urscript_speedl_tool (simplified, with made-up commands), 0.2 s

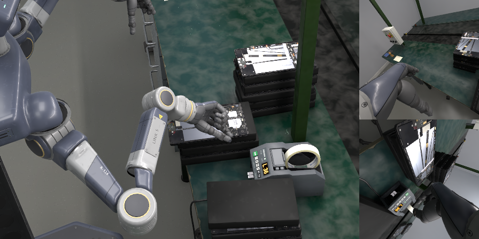R 47 1194 1146, 78 49 -39, 20 40 89, 5, tips 15 32 124, 15 61 125, 6 43 74, -10 40 66, -22 40 60. L -190 1050 1513, 18 97 -14, -45 -4 -89, 96, tips 15 12 123, 21 -106 124, 4 -106 125, -13 -107 122, -28 -104 102. Camera 1386, -5 70 71, 100 7 0

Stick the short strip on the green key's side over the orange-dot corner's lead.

right: speedl(in_tool([0.016, 0.013, 0.042, -0.01, -0.60, -1.03]), a=5)
right: rq_move(240)
right: set_thumb([0.000, 0.000, 0.000])
right: set_index([0.000, 0.000, 0.000])
right: set_middle([0.000, 0.000, 0.000])
right: set_ring([0.000, 0.000, 0.000])
right: set_little([0.000, 0.000, 0.000])
left: speedl(in_tool([0.000, 0.000, 0.000, 0.00, 0.00, 0.00]), a=5)
left: rq_move(0)
left: set_thumb([0.000, 0.000, 0.000])
left: set_index([0.000, 0.000, 0.000])
left: set_middle([0.000, 0.000, 0.000])
left: set_ring([0.000, 0.000, 0.000])
left: set_little([0.000, 0.000, 0.000])
